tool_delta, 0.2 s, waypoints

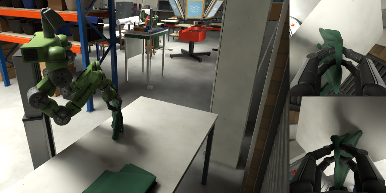R -173 692 1372, 42 89 17, -86 45 -23, 3, tips 18 -11 144, 18 8 143, -18 8 144, -18 -10 143. L -219 691 1551, 45 89 7, 86 -45 23, 5, tips 19 12 144, 18 -8 143, -18 -9 144, -18 12 144. Base. Camera 1702, 0 41 91, 100 -1 0

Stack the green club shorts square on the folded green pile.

R502500500500500500497t500524487i500467479m500466478r500533479 L498501500500500500495t499476486i500530481m500533478r500465478 B506458346
